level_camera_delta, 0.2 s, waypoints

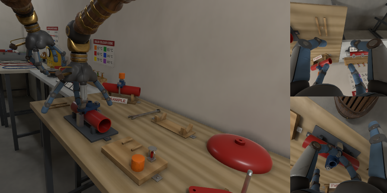R -236 263 659, 1 100 0, -53 0 85, 16, tips 0 -17 163, 123 0 174, -1 18 162, -125 0 173. L -481 152 925, 18 91 38, -98 19 0, 110, tips 0 65 179, 64 0 179, 0 -65 179, -65 0 178. Base. Camera 1238, 3 29 96, 100 -9 0

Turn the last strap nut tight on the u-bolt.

R501500499499448501506t500497500i505500497m500502500r496500497 L499500500500500500501t500500500i500500500m500500500r500500500 B500500500
